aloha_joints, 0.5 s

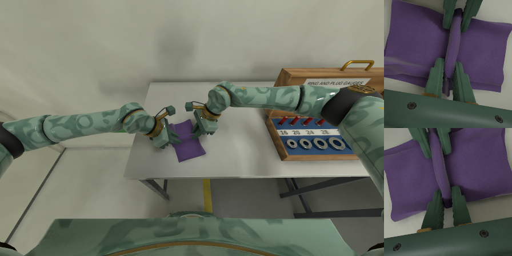R joints 87 26 -98 96 -102 67 -61, 442 -9 17, -14 42 -90, 95 30 -1, 13. L joints 72 44 -87 119 -131 61 -14, 420 60 18, 15 -53 -84, -96 -29 1, 14. Torso joints 313. Base. Head 0 54. Camera 148 0 479, 58 0 -81, 0 -100 0
[1.256, 0.775, -1.524, 2.078, -2.290, 1.067, -0.249, 0.13, 1.511, 0.460, -1.719, 1.675, -1.780, 1.174, -1.068, 0.12, 0.313, 0.000, 0.000, 0.000, 0.001, 0.949]

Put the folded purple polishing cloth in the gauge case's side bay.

[1.255, 0.771, -1.528, 2.071, -2.291, 1.069, -0.252, 0.08, 1.508, 0.454, -1.720, 1.662, -1.773, 1.179, -1.078, 0.08, 0.313, 0.000, 0.000, 0.000, 0.002, 0.949]
